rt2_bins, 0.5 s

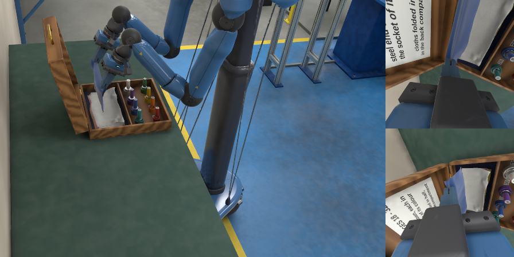R 469 -155 199, 47 -2 -88, -88 3 -47, 2. L 477 38 199, 47 -2 -88, -88 3 -47, 2. Base. Camera 733 1411 1162, -34 -69 -64, -93 35 11

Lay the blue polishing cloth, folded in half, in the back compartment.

0 128 128 128 128 128 128 255 128 128 128 128 128 128 255 128 138 128
